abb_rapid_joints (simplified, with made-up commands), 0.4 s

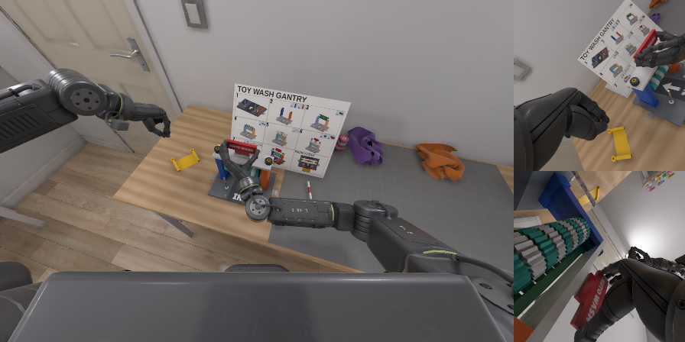R joints 38 21 -86 110 -62 -62 -5, 486 54 204, 95 -22 24, 23 97 -1, 81, tips 12 -15 101, 18 93 103, 4 93 104, -10 87 102, -24 85 88. L joints 104 75 -105 113 91 -51 3, 499 281 254, -1 1 -100, -82 57 1, 0, tips 13 -37 103, 20 -43 105, 5 -42 105, -8 -35 51, -18 -34 46. Torso joints 744. Base. Head 0 56. Camera 124 2 622, 55 0 -83, 1 -100 0
T_ROB_R: MoveAbsJ [38.2,20.7,-86.0,109.6,-61.7,-62.3,-4.8], v10, fine, tool0;
T_ROB_R: g_MoveTo 80.6;
T_ROB_R: Set_thumb [12.5,-14.7,100.8];
T_ROB_R: Set_index [17.7,93.1,102.5];
T_ROB_R: Set_middle [3.6,92.8,104.3];
T_ROB_R: Set_ring [-10.3,86.6,102.2];
T_ROB_R: Set_little [-23.8,84.6,87.6];
T_ROB_L: MoveAbsJ [104.4,74.7,-105.1,112.9,90.8,-51.0,3.5], v10, fine, tool0;
T_ROB_L: g_MoveTo 0.0;
T_ROB_L: Set_thumb [13.0,-37.3,102.6];
T_ROB_L: Set_index [20.2,-43.0,105.4];
T_ROB_L: Set_middle [4.8,-42.3,104.9];
T_ROB_L: Set_ring [-8.1,-35.1,50.6];
T_ROB_L: Set_little [-17.7,-33.6,46.0];
Set_torso [744.5];
Set_base [0.0,0.0,0.0];
Set_head [0.3,56.4];

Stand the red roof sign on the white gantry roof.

T_ROB_R: MoveAbsJ [37.4,20.6,-86.4,107.8,-63.1,-61.8,-3.1], v30, fine, tool0;
T_ROB_R: g_MoveTo 80.0;
T_ROB_R: Set_thumb [10.8,-2.2,103.1];
T_ROB_R: Set_index [17.0,77.0,107.1];
T_ROB_R: Set_middle [3.7,83.7,105.7];
T_ROB_R: Set_ring [-10.3,86.9,102.4];
T_ROB_R: Set_little [-23.9,86.2,86.7];
T_ROB_L: MoveAbsJ [104.4,74.7,-105.1,112.8,90.8,-51.0,3.5], v10, fine, tool0;
T_ROB_L: Set_thumb [14.8,-39.7,102.4];
T_ROB_L: Set_index [20.3,-41.9,104.7];
T_ROB_L: Set_middle [4.7,-40.9,104.3];
T_ROB_L: Set_ring [-8.2,-34.9,49.8];
T_ROB_L: Set_little [-17.4,-33.6,46.2];
Set_base [0.3,0.1,0.0];
